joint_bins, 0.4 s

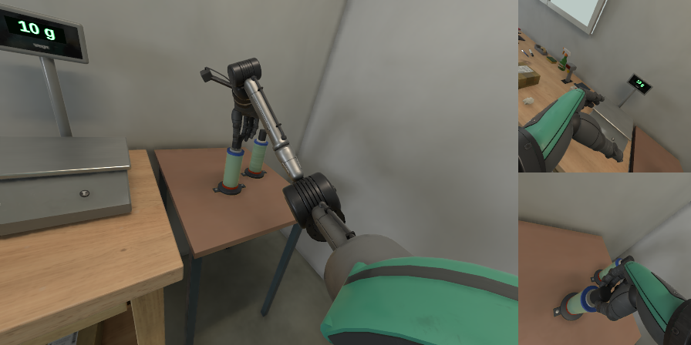R joints 85 44 -23 73 17 -108 44, 630 -502 201, 1 0 -100, 54 -84 1, 24, tips 14 26 124, 21 65 126, 4 65 125, -12 58 122, -28 60 109. L joints 89 50 -29 138 52 -90 124, 486 89 374, 53 -77 -36, -83 -55 -5, 96, tips 15 12 123, 21 -106 124, 4 -106 125, -13 -107 122, -28 -104 102. Torso joints 137. Head -48 17. Camera 187 -69 400, 54 -72 -45, -72 -67 20

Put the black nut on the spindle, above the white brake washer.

129 128 128 128 128 128 128 82 126 112 131 129 141 131 128 135 129 128 131 128 128 131 128 128 128 128 128 128 128 128 255 128 128 128 128 128 128 128 128 128 128 128 128 128 128 128 128 128 128
